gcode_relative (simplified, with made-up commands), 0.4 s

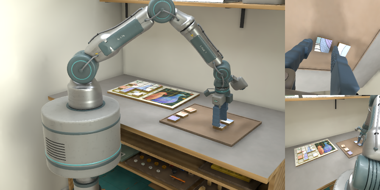R 435 -495 50, 21 -2 -98, 97 -9 21, 56. Base. Camera -933 -969 652, 78 53 -33, 56 -83 0

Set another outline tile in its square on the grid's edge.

G91 G1 X0.4 Y0.2 Z-15.5 A-0.5 B0.1 C-1.0 S56.5
